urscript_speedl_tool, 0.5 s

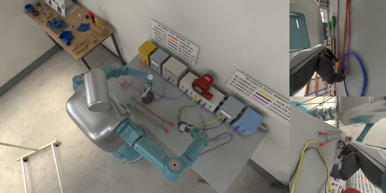R 167 1220 328, 21 77 61, -95 0 32, 13, tips 17 27 106, 18 66 108, 7 44 74. L -93 1351 560, 42 72 -55, 79 1 61, 13, tips 18 -27 106, 17 -67 108, 6 -43 74. Base. Camera 1358, -10 91 41, 99 11 0

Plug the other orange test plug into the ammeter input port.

speedl(in_tool([0.000, 0.000, 0.000, 0.00, 0.00, 0.00]), a=5) # right
rq_move(220) # right
set_thumb([0.000, 0.000, 0.000]) # right
set_index([0.000, 0.000, 0.000]) # right
set_middle([0.000, 0.000, 0.000]) # right
speedl(in_tool([0.002, -0.001, 0.001, 0.00, 0.00, 0.00]), a=5) # left
rq_move(241) # left
set_thumb([0.001, -0.010, -0.001]) # left
set_index([0.001, 0.011, 0.001]) # left
set_middle([0.000, 0.000, 0.000]) # left
set_base([0.000, 0.000, 0.000])
